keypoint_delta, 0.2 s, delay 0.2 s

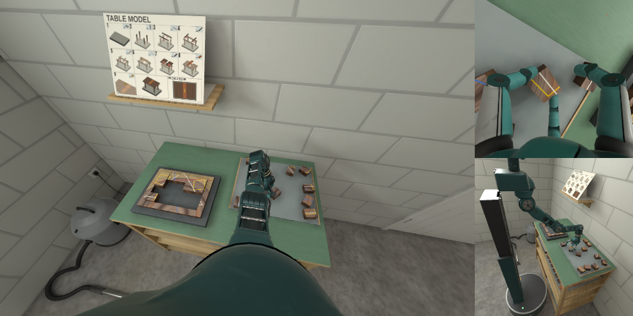R 104 774 396, -24 93 -26, -95 -18 25, 66, tips 0 -39 153, 40 23 152, -34 20 153. Base. Camera 831, 0 76 66, 100 0 0

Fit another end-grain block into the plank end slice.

R497456505486500511514505503t500507499i500500500m510494497 B500500500
